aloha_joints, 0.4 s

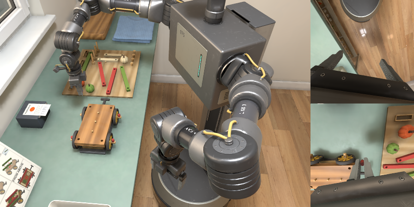R joints 98 37 -114 94 -70 5 -16, 545 -305 898, 0 0 -100, -30 -96 0, 12. L joints 113 45 -126 140 -65 -4 -157, 365 298 940, 0 0 -100, -41 91 0, 110. Torso joints 742. Base. Camera 579 686 1761, -28 -64 -72, -91 41 0
[1.979, 0.782, -2.202, 2.440, -1.135, -0.062, -2.741, 1.00, 1.711, 0.639, -1.998, 1.643, -1.222, 0.090, -0.276, 0.10, 0.742, 0.000, 0.000, 0.000]

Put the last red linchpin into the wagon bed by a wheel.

[1.981, 0.780, -2.201, 2.443, -1.135, -0.060, -2.736, 1.00, 1.634, 0.457, -1.948, 1.483, -1.228, 0.083, -0.043, 0.00, 0.742, 0.000, 0.000, 0.000]
